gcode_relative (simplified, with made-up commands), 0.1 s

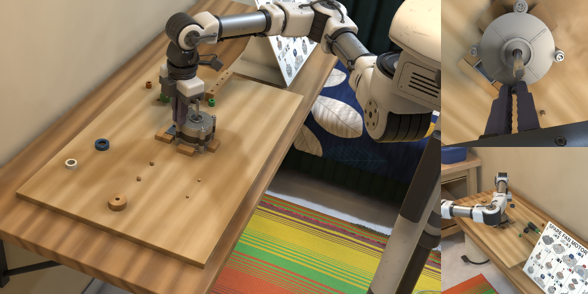R 695 106 97, 0 0 -100, -97 24 0, 8. Base. Camera -33 1008 898, 44 -66 -60, -79 -61 9

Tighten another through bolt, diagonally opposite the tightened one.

G91 G1 X0.0 Y0.0 Z0.0 A0.0 B0.0 C-6.4 S0.0
